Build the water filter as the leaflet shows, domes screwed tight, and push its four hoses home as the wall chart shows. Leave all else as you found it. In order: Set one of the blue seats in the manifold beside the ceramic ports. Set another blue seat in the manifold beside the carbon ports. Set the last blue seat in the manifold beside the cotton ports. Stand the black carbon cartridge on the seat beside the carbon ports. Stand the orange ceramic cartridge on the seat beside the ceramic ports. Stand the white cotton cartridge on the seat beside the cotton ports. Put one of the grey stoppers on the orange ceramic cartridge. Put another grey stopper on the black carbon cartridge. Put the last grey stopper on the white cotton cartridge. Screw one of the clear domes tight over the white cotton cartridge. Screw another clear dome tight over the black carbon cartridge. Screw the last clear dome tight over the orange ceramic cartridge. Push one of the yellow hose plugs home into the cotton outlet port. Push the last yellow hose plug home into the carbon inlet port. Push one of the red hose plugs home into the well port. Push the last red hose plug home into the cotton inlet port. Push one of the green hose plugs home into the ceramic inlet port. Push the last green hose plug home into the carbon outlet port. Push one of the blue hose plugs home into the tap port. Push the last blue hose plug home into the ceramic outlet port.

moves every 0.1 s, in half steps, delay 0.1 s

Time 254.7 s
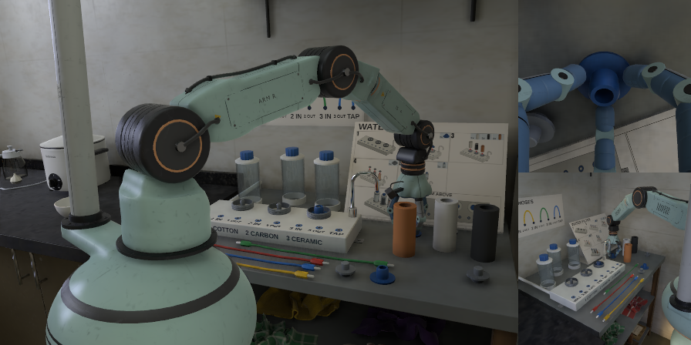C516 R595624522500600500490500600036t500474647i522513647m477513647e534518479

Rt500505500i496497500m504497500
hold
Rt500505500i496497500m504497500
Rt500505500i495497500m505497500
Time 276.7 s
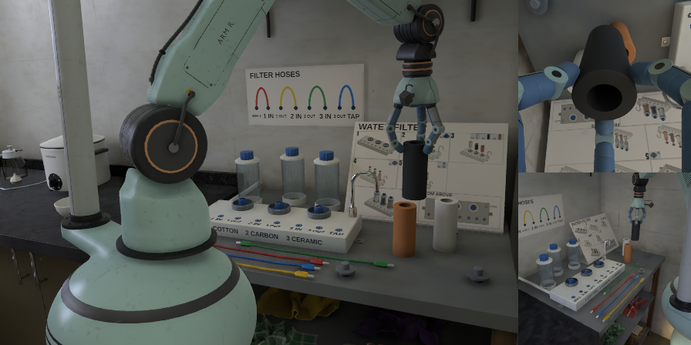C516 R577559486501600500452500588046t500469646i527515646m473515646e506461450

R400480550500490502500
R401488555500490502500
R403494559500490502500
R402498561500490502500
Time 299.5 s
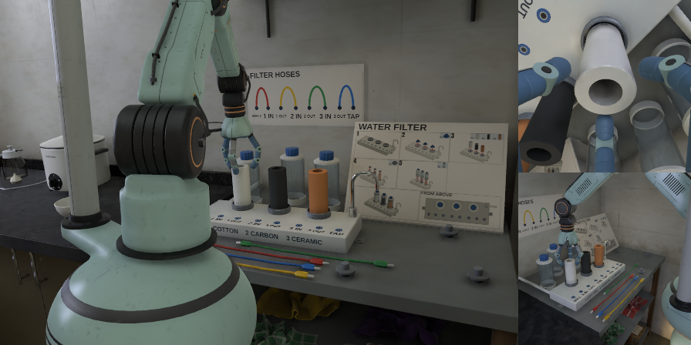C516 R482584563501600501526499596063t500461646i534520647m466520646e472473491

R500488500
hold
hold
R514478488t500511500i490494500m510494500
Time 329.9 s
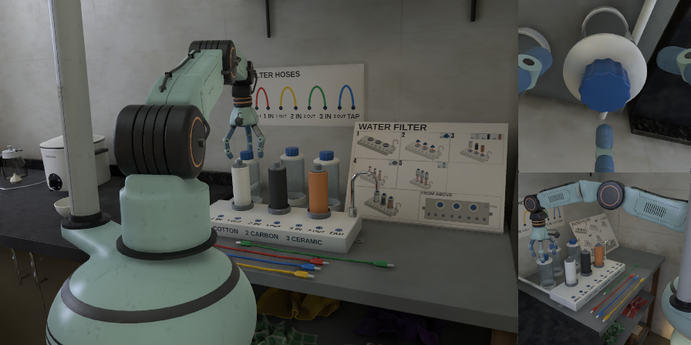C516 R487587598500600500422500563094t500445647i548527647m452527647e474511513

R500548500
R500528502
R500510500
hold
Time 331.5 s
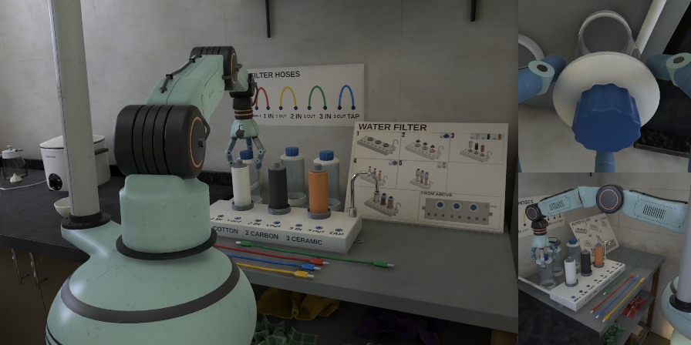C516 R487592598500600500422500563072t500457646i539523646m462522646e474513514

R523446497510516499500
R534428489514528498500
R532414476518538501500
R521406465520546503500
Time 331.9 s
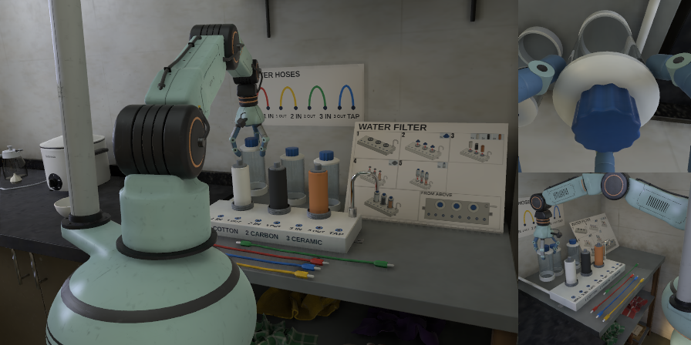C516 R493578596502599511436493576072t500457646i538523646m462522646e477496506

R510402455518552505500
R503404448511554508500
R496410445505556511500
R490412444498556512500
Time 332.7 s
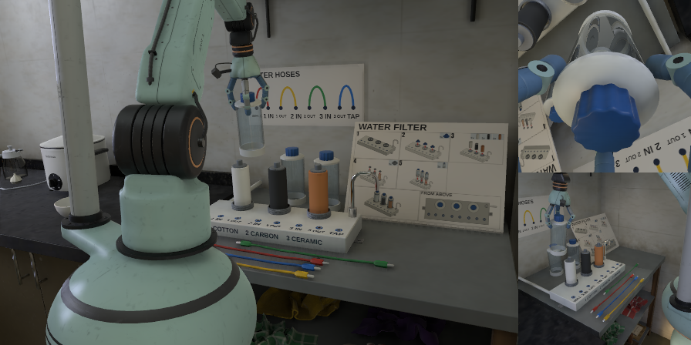C516 R490542572502599510510490599072t500457646i538523646m462522646e473465481

R459486448483528506500
R465504465487516504500
R478506483492508503500
hold
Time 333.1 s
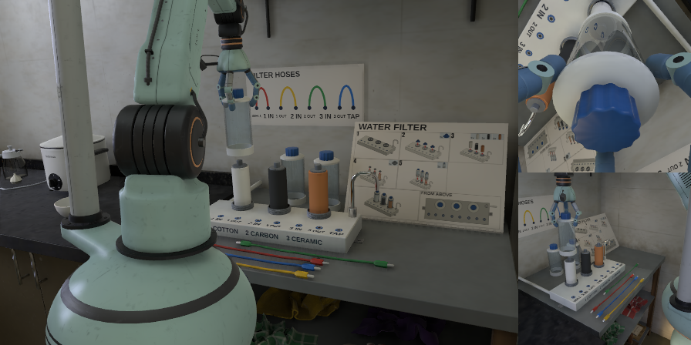C516 R482541563500600500526500597072t500457646i539523646m462522646e471462478

hold
R500500500
R500504500
R500518498
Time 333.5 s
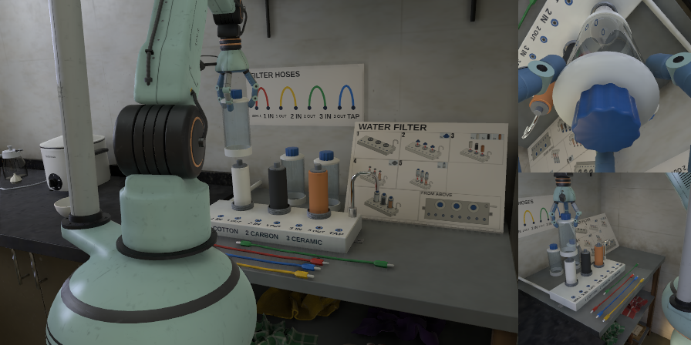C516 R482541563500600500526500597072t500457646i539523646m462522646e471462479

R500536498500500498500
R498548498
R498554500
R500564500
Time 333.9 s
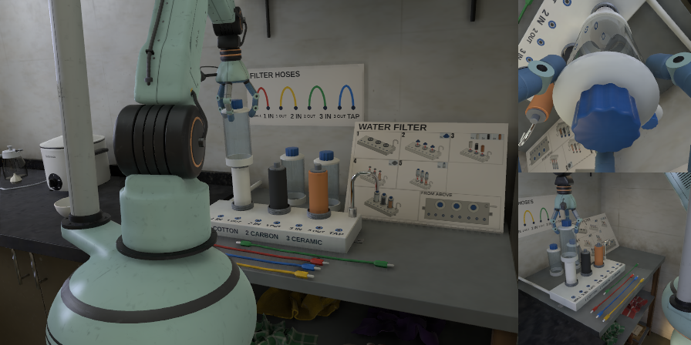C516 R482549563501600500526500597072t500457646i539523646m462522646e471463480

R500574500
R500580500
R500580500
R500566500
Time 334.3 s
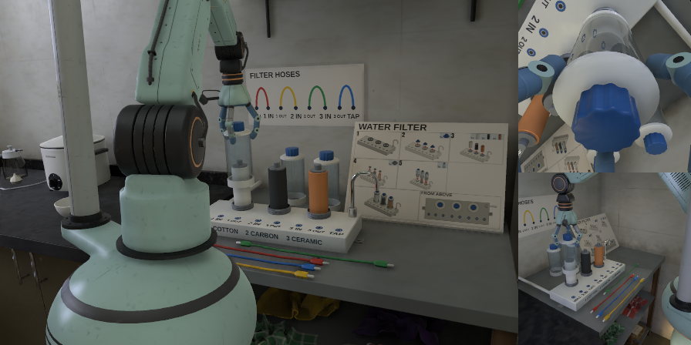C516 R482568563501600500526500597072t500457646i539523646m462522646e472468485

R500554500
R500528498
R500508498
hold
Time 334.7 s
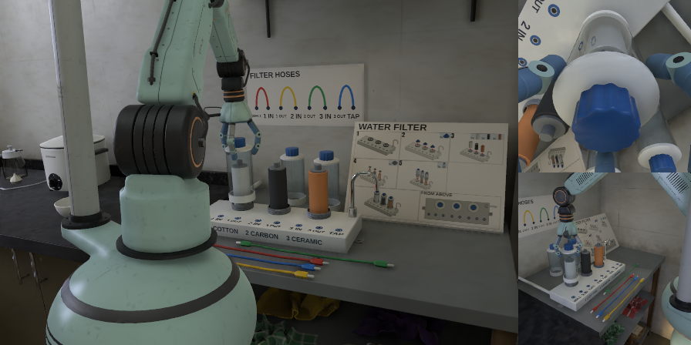C516 R482576563501600500526500597072t500457646i539523646m462522646e472470488

hold
R500508500
R500516500
R500520500
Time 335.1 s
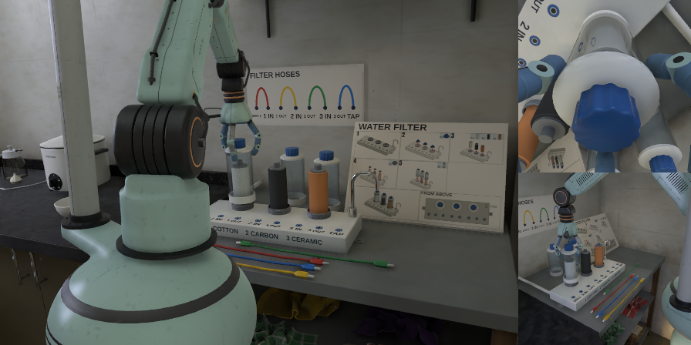C516 R482577563501600500526500597072t500457646i539523646m462522646e472471488

R500518500500504500500
R500512500500526500500
R500504498500552500500i463475483m536478484
R500504498500576502500
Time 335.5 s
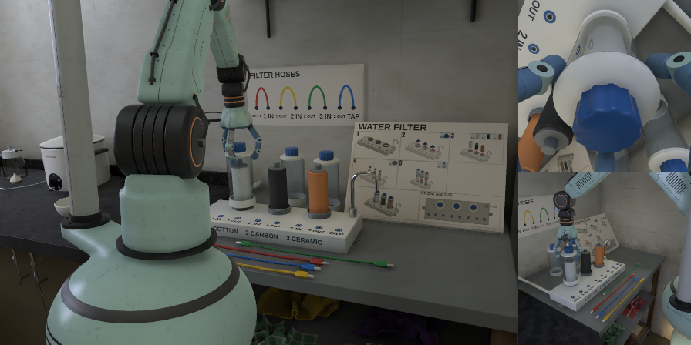C516 R482579563501600500544500590072t500457646i539523646m463523646e472472489

R500504498500594502500
R500504498500602502500
R500504498500602502500
R500504498500604500500t500529491i463477484m534478485
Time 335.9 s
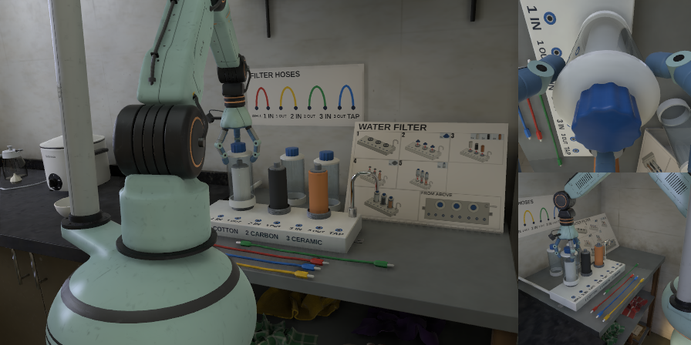C516 R482580563500600500592500539072t500456646i540522646m463523646e473472490

R500504498500604500500
R500504498500602500500
R500504498500604502500
R500504498500604502500
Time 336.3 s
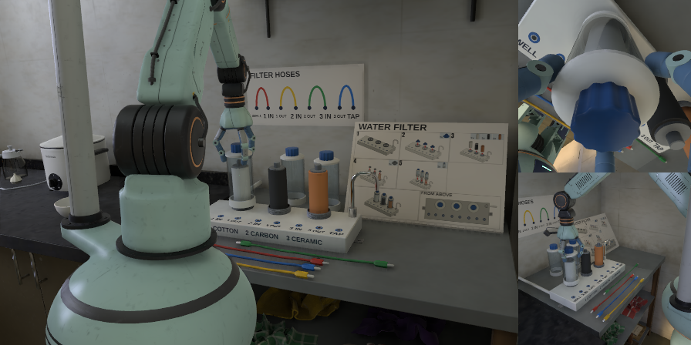C516 R482580563500600500593500464072t500456646i540521646m463522646e472472490

R502504498500604500500
R502504498500604500500
R503504496500602502500
R503504496500590502500
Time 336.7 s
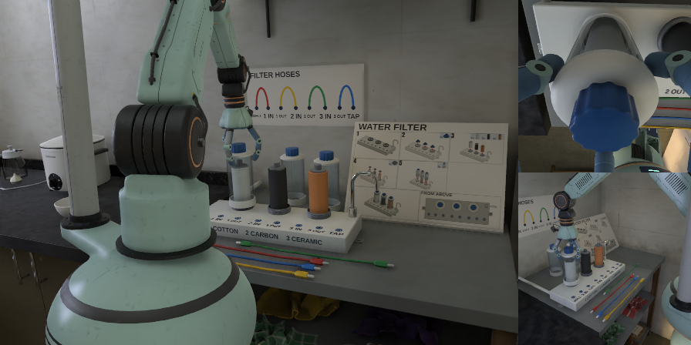C516 R482580563500600500550500413072t500455646i539521646m463521646e472472490

R503504496500570500500
R500504498500540500500
R502504498500514500500
R503502496
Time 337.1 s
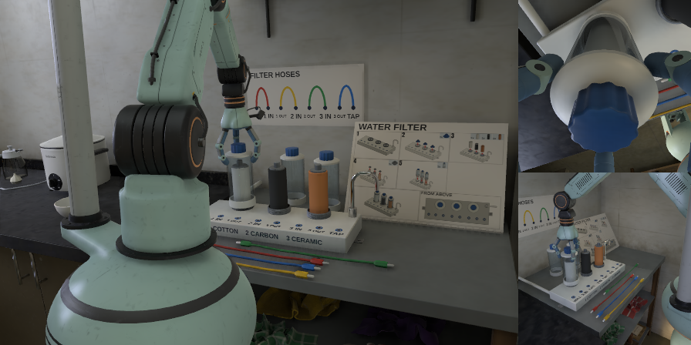C516 R482580563500600500510500401072t500455646i539521646m462521646e472472490

hold
R503504496t500524494i472483490m527484491
Rt500508499i490494498m510494498
Rt500499500i501500500m499500500
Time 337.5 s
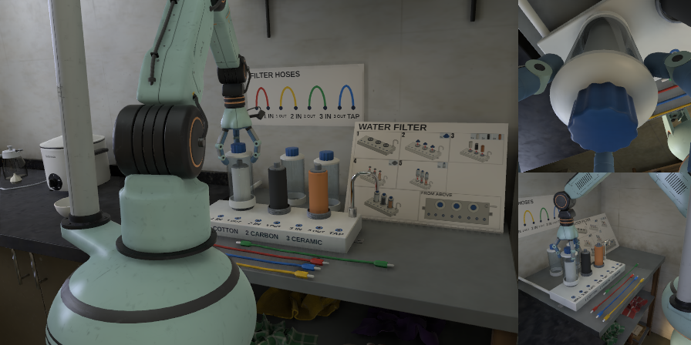C516 R482580563500600500510500401073t500454646i539521646m462520646e472472490

Rt500497500i503502500m498502500
Rt500497500i504503500m497503500
Rt500498500
hold
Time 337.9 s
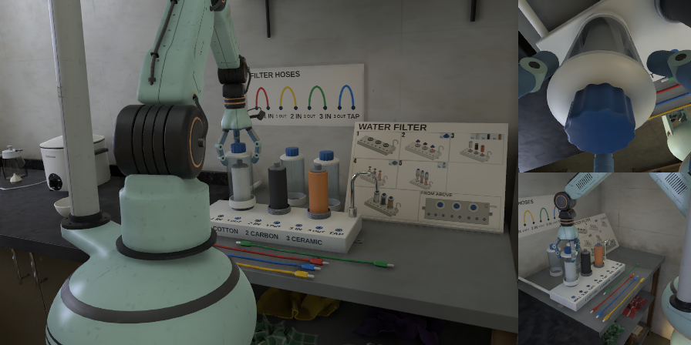C516 R482580563500600500510500401081t500450646i543523646m459523646e473472489

R500500500
R500500500500496500500
R500500500500474500500
R500500500500448500500
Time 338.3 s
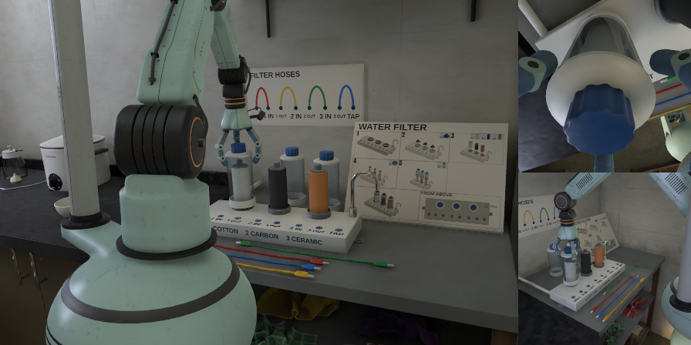C516 R482580563500600500518500402082t500450646i543524646m458523646e473472489

R500500500500422500500t500501500m498501500
R500498500500404500500i500501500
R500498500500396498500
R500500500500394498500m499501501
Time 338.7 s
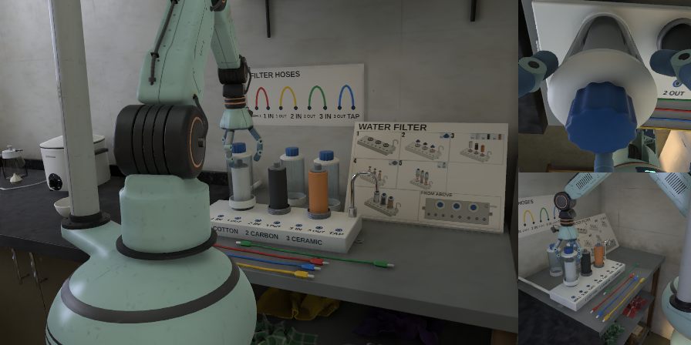C516 R482580563500600500568500427083t500450646i543524646m457524646e473472489

R500500500500396500500
R500500500500396500500
R500500500500396500500
R500500500500396498500
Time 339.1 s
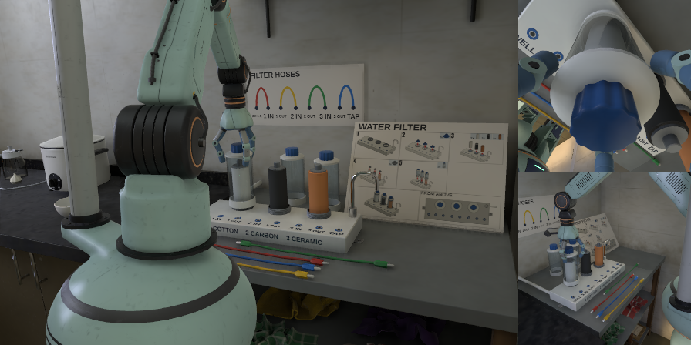C516 R482580563500600500600500506084t500450646i543525646m456525647e473472489

R500500500500394498500
R500498500500394500500
R500500500498396500500
R500500500498396498500
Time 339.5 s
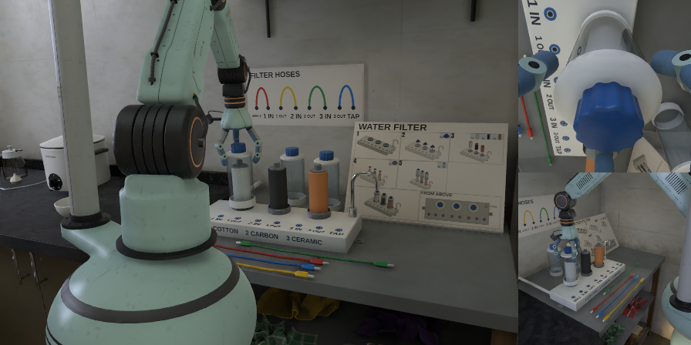C516 R482580563500600500573500568084t500450646i543525646m456525647e473472489

R498500500500394498500
R498500500500396500500
R500500500500394500500
R502500500500394500500
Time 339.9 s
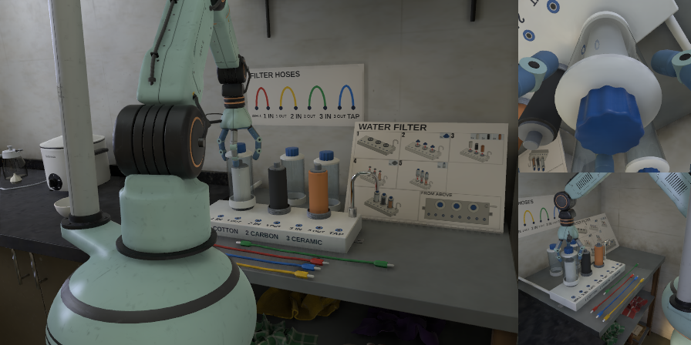C516 R482580563500600500503500600084t500450646i544525646m456525647e472472489

R500500500500396498500
R500500500500394498500
R500500500500396500500
R500500502498396500500
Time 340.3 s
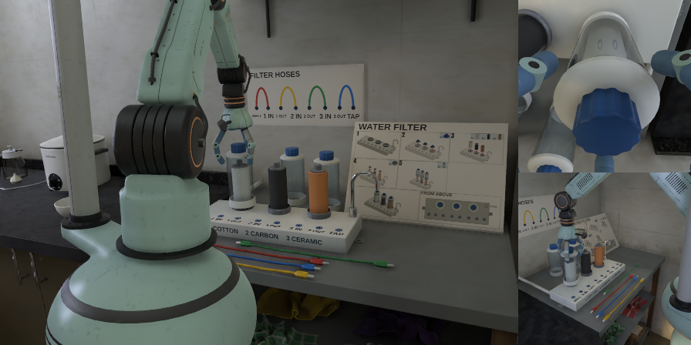C516 R482580563500600500425500566084t500450646i544525646m456525647e473471489

R500500500500396498500
R500500500500396498500
R500500500500394498500
R500500500500396500500
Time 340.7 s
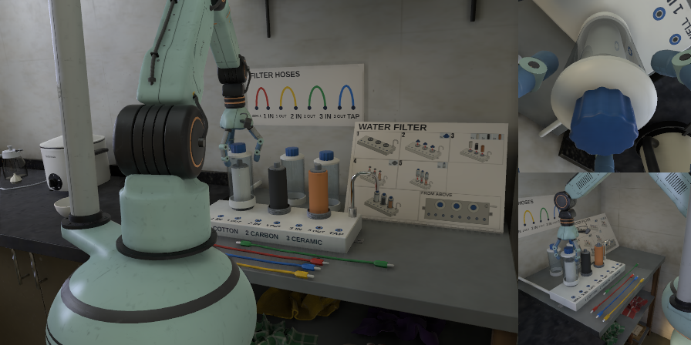C516 R482580563500600500400500493084t500450646i544525646m456525647e472472489

R500500500500394500500
R500500500500398498500
R500500500500412498500
R500500500500430500500
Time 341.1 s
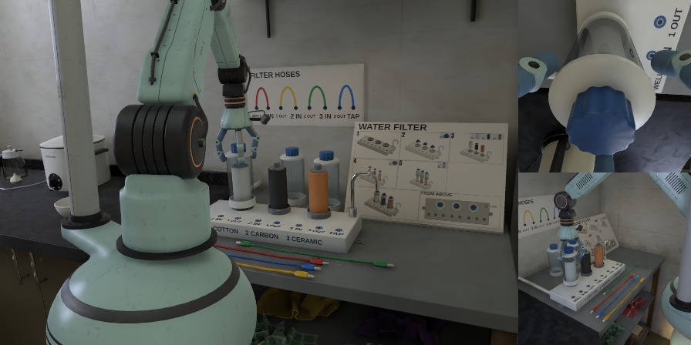C516 R482580563500600500426500432084t500450646i544525646m456525647e473472489

R500500500500460500500
R500500500500486500500
hold
hold
